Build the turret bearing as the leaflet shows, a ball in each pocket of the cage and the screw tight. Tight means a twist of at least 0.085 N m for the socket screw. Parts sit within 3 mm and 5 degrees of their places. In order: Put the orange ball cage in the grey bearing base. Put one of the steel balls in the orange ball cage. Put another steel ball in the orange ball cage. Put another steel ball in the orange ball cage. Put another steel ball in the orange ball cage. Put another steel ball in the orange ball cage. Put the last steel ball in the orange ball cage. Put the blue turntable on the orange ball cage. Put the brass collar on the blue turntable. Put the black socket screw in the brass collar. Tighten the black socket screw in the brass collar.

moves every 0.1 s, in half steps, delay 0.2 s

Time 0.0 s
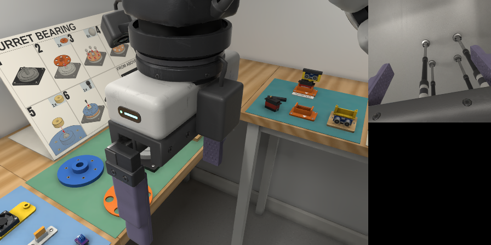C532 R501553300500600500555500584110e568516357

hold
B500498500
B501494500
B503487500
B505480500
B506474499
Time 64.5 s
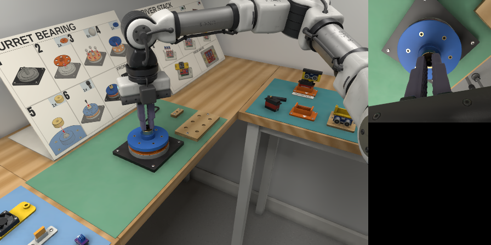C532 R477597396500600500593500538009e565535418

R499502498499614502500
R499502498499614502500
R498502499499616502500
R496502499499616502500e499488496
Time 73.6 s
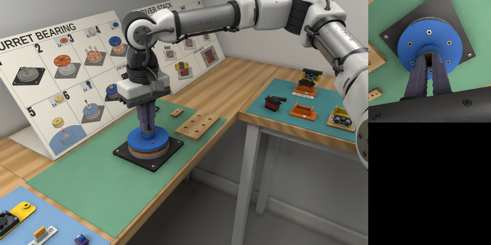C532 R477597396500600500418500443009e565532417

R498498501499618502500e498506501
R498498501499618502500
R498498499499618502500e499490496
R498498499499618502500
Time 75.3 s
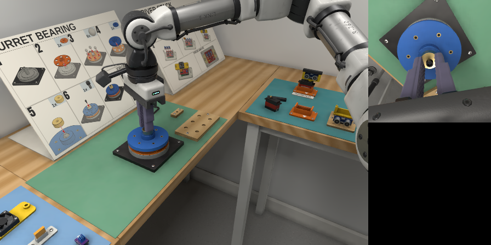C532 R477597396500600500441500581016e565525415

R500500500501398498500
R500500500501384498500
R500502500501382498500
R502500501500382500500
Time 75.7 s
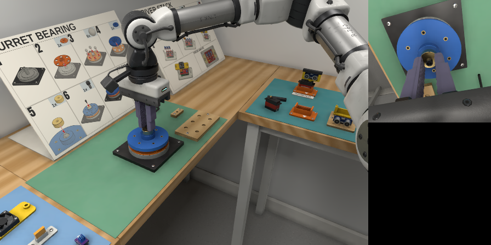C532 R477597396500600500410500544016e565528416

R500500500500382500500e499534510
R500500500502382501500
R500502500500384500500
R500500500501384498500
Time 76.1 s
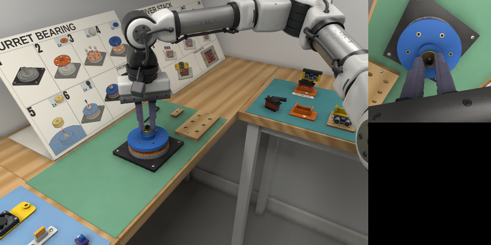C532 R477597396500600500407500464016e565534418

R500500500501382498500
R500500500500382500500
R500500500500382500500
R500500500500384500500
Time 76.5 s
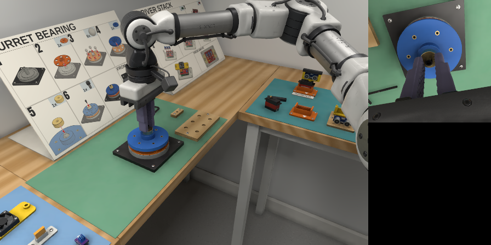C532 R477597396500600500462500407016e565538419

R501500498500382500500
R500500500500382500500
R500500500502382499500
R500502500501384498500e495524503
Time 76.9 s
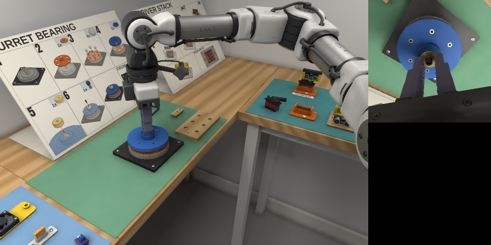C532 R477597396500600500542500409016e565542419

R500500500501382498500
R499500502500382500500
R500500500500382500500
R500500500501384498500
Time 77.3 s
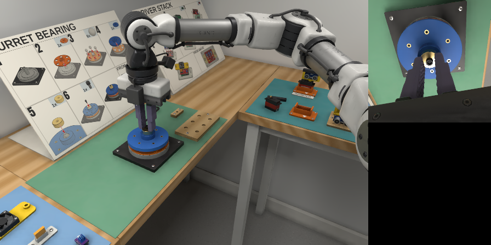C532 R477597396500600500595500468016e564546420

R500500500501384498500
R500500500500382500500
R500500500500382500500
R500500500500382500500
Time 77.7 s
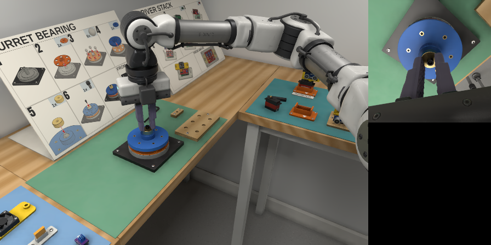C532 R477597396500600500589500546016e564548420

R500500500501382498500
R500500500501382498500
R500500500501408498500
R500500500500452500500
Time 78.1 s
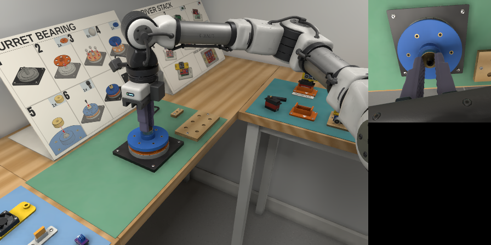C532 R477597396500600500526500596016e564551420

R500500500500486500500
hold
R500500500500500500500
R500500500500500500484
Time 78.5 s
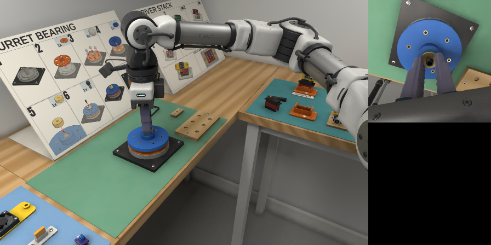C532 R477597396500600500495500600016e563551420

hold
hold
hold
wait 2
R501500498500508500500e502506501
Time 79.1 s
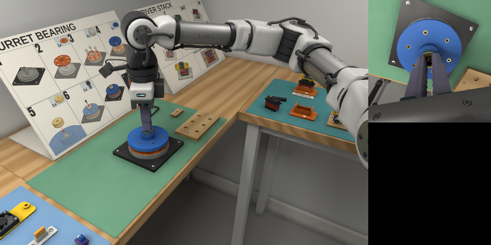C532 R477597396500600500495500600009e563551420

R501500498500546500500e502502501
R501500498500586500500
R501500498500612500500
R501500498499616502500
R501500498499618502500
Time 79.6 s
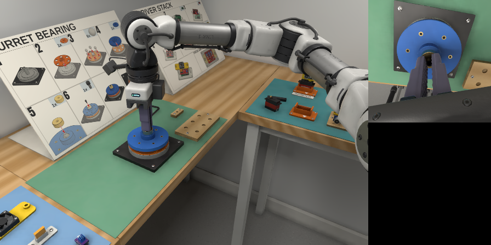C532 R477597396500600500524500597009e563551420

R501500498499618502500
R501500498498618501500e498496499
R499500498498618501500
R499500498498618501500
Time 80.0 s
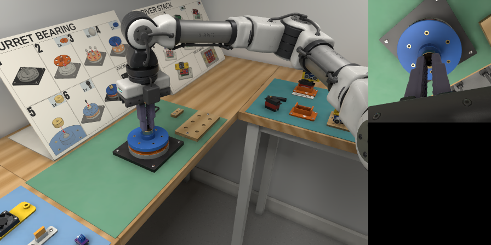C532 R477597396500600501587500550009e564548420

R499500498499618502500
R499500498499618502500
R499500498499618502500
R499500498499618502500
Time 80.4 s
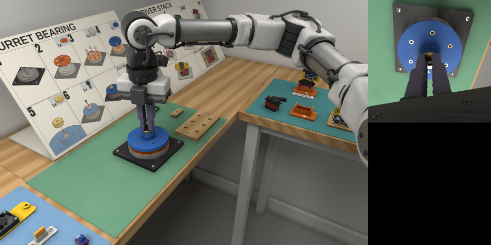C532 R477597396500600500598500481009e564547420

R499500498499618502500
R498500499499618502500
R498500499499618502500
R498500499499618502500
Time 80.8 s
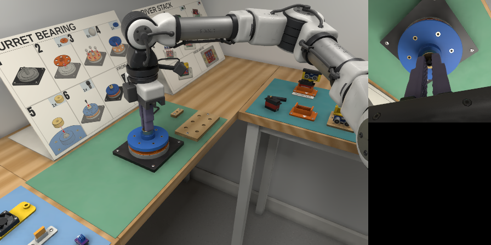C532 R477597396500600501545500410009e565543420

R498500499499618502500
R498500499499616502500
R498500499499616502500
R498500499499618502500
